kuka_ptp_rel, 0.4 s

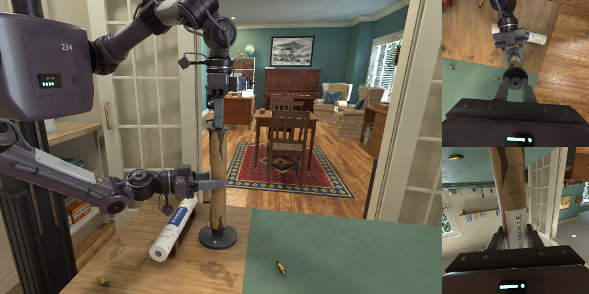R joints 59 21 -116 78 52 -23 66, 613 57 188, 86 52 0, -52 86 0, 46. L joints 117 -2 -127 51 -78 44 155, 613 57 351, 0 0 -100, -28 96 0, 26. Torso joints 860. Base. Camera 842 -543 473, -34 90 -29, 94 35 1

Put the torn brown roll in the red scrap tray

R: GRIP(40.4)
L: PTP_REL {A1 -0.01, A2 -0.03, A3 -0.03, A4 -0.05, A5 0.00, A6 0.03, A7 -0.02}
L: GRIP(38.1)
